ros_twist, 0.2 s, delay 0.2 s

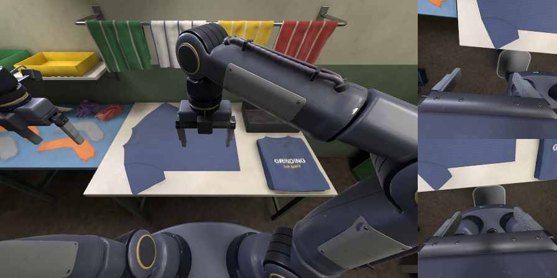R 309 9 1202, 0 0 -100, 0 -100 0, 110. L 317 426 1201, 0 0 -100, 0 -100 0, 110. Base. Head 0 49. Camera 50 1 1509, 66 0 -75, 0 -100 0

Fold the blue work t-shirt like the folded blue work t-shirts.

right_twist: {linear: {x: 0.035, y: -0.035, z: -0.088}, angular: {x: 0.00, y: 0.00, z: 0.00}}
right_gripper: {position: 0.107}
left_twist: {linear: {x: 0.010, y: -0.020, z: -0.089}, angular: {x: -0.01, y: 0.00, z: -0.39}}
left_gripper: {position: 0.102}
cmd_vel: {linear: {x: 0.000, y: 0.000}, angular: {z: 0.00}}
head: {pan: 0.00, tilt: 0.00}
